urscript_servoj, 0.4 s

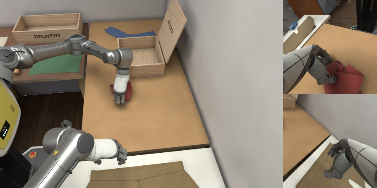R joints 101 80 -85 121 -101 63 -120, 541 -199 976, 0 0 -100, 99 17 0, 54, tips 13 16 134, 25 85 136, 7 86 135, -11 86 131. L joints 51 53 -38 108 96 -92 -47, 584 218 826, 6 19 -98, 27 94 20, 54, tips 13 -16 134, 25 -85 135, 7 -86 135, -11 -86 131. Torso joints 588. Base. Camera 621 -522 1697, 7 65 -76, 100 -9 1
servoj([1.7574, 1.3883, -1.4852, 2.1116, -1.7676, 1.0980, -2.1009]) # right
rq_move(123) # right
set_thumb([0.013, 0.016, 0.134]) # right
set_index([0.025, 0.085, 0.136]) # right
set_middle([0.007, 0.086, 0.135]) # right
set_ring([-0.011, 0.086, 0.131]) # right
servoj([0.8975, 0.9233, -0.6552, 1.8869, 1.6678, -1.5984, -0.8283]) # left
rq_move(123) # left
set_thumb([0.013, -0.016, 0.134]) # left
set_index([0.025, -0.085, 0.135]) # left
set_middle([0.007, -0.086, 0.135]) # left
set_ring([-0.011, -0.086, 0.131]) # left
set_torso([0.588])
set_base([0.000, 0.000, 0.0000])

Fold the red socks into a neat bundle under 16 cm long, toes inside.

servoj([1.7571, 1.3876, -1.4855, 2.1105, -1.7675, 1.0977, -2.1015]) # right
rq_move(124) # right
set_thumb([0.013, 0.015, 0.134]) # right
servoj([0.8986, 0.9165, -0.6632, 1.8776, 1.6701, -1.6073, -0.8583]) # left
rq_move(134) # left
set_thumb([0.013, -0.020, 0.134]) # left
set_index([0.025, -0.082, 0.135]) # left
set_middle([0.007, -0.083, 0.135]) # left
set_ring([-0.012, -0.082, 0.131]) # left
set_base([0.000, 0.000, -0.0004])
